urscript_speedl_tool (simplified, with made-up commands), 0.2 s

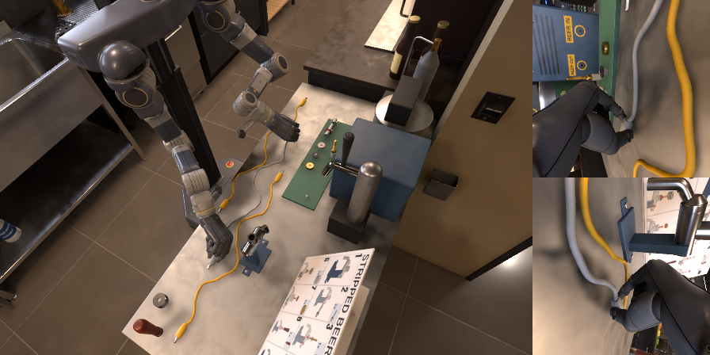R -239 879 312, -34 72 -61, 89 4 -46, 4, tips 15 33 124, 16 59 125, 6 44 67, -10 40 59, -21 40 54. L 26 877 782, 49 75 44, -63 -4 78, 5, tips 16 -32 124, 17 -59 125, 6 -44 66, -10 -40 59, -22 -41 53. Base. Camera 893, -8 83 56, 100 9 0

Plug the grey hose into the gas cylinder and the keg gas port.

right: speedl(in_tool([0.000, 0.000, 0.000, 0.00, 0.00, 0.00]), a=5)
right: rq_move(255)
right: set_thumb([0.000, 0.000, 0.000])
right: set_index([0.000, 0.000, 0.000])
right: set_middle([0.000, 0.000, -0.008])
right: set_ring([0.000, 0.004, -0.008])
right: set_little([-0.001, 0.004, -0.006])
left: speedl(in_tool([-0.001, 0.005, -0.004, 0.00, 0.00, 0.00]), a=5)
left: rq_move(255)
left: set_thumb([0.000, 0.000, 0.000])
left: set_index([0.000, 0.000, 0.000])
left: set_middle([0.000, 0.000, -0.005])
left: set_ring([0.000, 0.000, 0.000])
left: set_little([-0.001, -0.001, -0.007])
set_base([0.000, 0.000, 0.00])
